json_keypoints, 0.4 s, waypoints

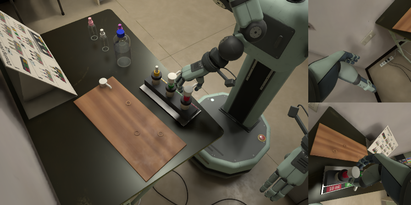R 402 -75 158, -2 -2 -100, 74 -68 0, 39, tips 13 13 105, 20 65 105, 6 65 105, -8 34 55. L 487 282 215, 0 0 -100, -100 0 0, 81, tips 13 10 103, 18 -89 104, 3 -89 105, -11 -90 102. Base. Camera 845 209 827, -39 -40 -83, -73 69 1
{"right": {"points": [404.2, -72.5, 278.2, 380.3, -55.1, 158.2, 423.9, -95.3, 158.4], "thumb": [13.0, 13.4, 104.6], "index": [20.3, 65.1, 105.2], "middle": [5.7, 65.4, 105.2], "ring": [-8.3, 34.0, 55.0]}, "left": {"points": [486.7, 282.5, 335.2, 436.2, 282.3, 215.3, 536.8, 282.3, 215.1], "thumb": [12.6, 10.3, 103.3], "index": [17.7, -89.0, 104.3], "middle": [3.4, -89.5, 105.3], "ring": [-10.6, -90.1, 102.1]}, "base": [0.0, 0.0, 0.000]}

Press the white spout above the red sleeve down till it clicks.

{"right": {"points": [404.9, -76.0, 290.9, 381.0, -56.0, 171.2, 424.8, -96.4, 170.6], "thumb": [13.1, 13.2, 104.6], "index": [20.3, 65.3, 105.2], "middle": [5.6, 64.7, 105.1], "ring": [-8.3, 34.1, 55.0]}, "left": {"points": [486.4, 282.0, 335.4, 436.0, 282.0, 215.4, 536.6, 282.0, 215.4]}, "base": [-0.1, 0.2, 0.000]}
